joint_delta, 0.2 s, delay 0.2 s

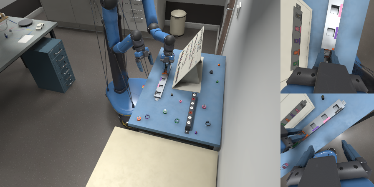R joints 12 -7 143 0 -112 0, 400 -281 164, 38 -7 -92, -20 -98 0, 94. L joints -38 26 83 11 -93 -34, 498 -171 85, 9 -33 -94, -96 -27 0, 22. Torso joints 671. Base. Camera 1033 -1258 1067, -41 57 -71, 84 55 -4

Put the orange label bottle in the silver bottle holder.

L500499499501503499512 B500500500
